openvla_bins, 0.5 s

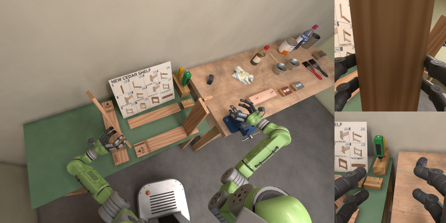R 401 -31 876, -54 -59 59, 83 -45 32, 64, tips 18 -40 147, 18 40 147, -18 40 146, -18 -40 147. L -274 127 859, 74 -60 32, 63 44 -64, 82, tips 19 49 146, 18 -49 146, -18 -49 146, -18 50 146. Base. Camera 1035, 11 -43 -90

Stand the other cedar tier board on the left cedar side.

128 128 128 128 128 128 128 128 128 128 128 128 128 128 128 128 128 128 128 207 151 133 178 122 177 136 128 128 128 128 128 128 128 128 128 128 128 128 128 128 128
